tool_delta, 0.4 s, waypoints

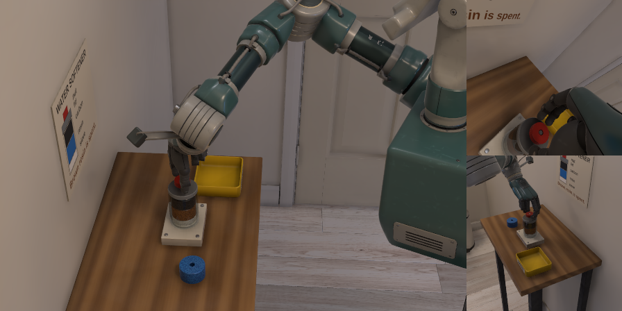R -99 856 1077, -1 100 0, -23 -1 97, 37, tips 15 21 125, 24 73 125, 6 73 125, -10 40 66, -22 39 60. Base. Camera 985, 0 60 80, 100 0 0

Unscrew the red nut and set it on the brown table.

R499500503500498580499t500500500m500499500r500500500l500500499 B500500500
